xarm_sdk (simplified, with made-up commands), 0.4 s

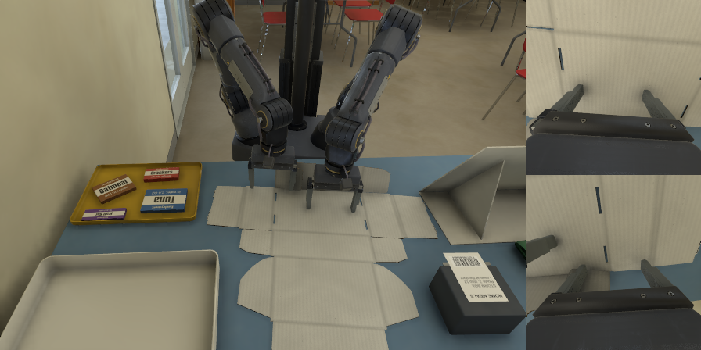R 425 -58 31, 0 0 -100, 4 -100 0, 100. L 473 107 15, 3 0 -100, 3 -100 0, 109. Base. Camera 1157 -13 665, -77 -8 -63, -11 99 1
right.set_servo_cartesian([424.9, -58.4, 30.9, 179.9, 0.2, 2.3])
right.set_gripper_position(772)
left.set_servo_cartesian([473.0, 107.4, 14.8, -180.0, -1.6, 1.5])
left.set_gripper_position(844)
base.move(0.0, 0.0, 0.0)

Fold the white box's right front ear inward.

right.set_servo_cartesian([449.0, -61.3, 34.5, 180.0, 0.2, 2.3])
right.set_gripper_position(773)
left.set_servo_cartesian([471.5, 106.0, -1.5, -180.0, -1.6, 1.5])
left.set_gripper_position(847)
base.move(0.0, -0.1, 0.0)
